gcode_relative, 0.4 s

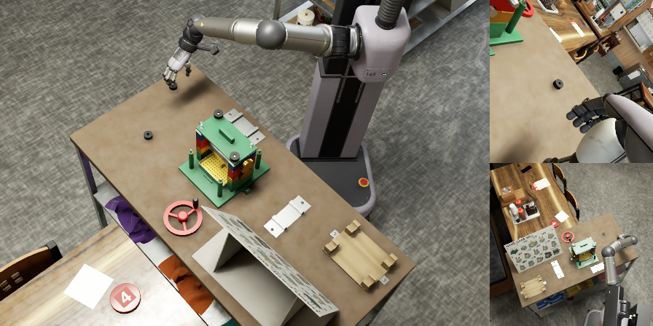R 89 -655 122, 0 1 -100, 68 -74 -1, 55, tips 12 6 104, 18 73 105, 3 73 105, -11 73 102. Base. Camera 1411 -588 1646, -54 7 -84, 5 100 6

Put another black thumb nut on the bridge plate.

G91 G1 X-48.0 Y-22.1 Z-61.1 A0.0 B0.2 C-1.7 S54.8
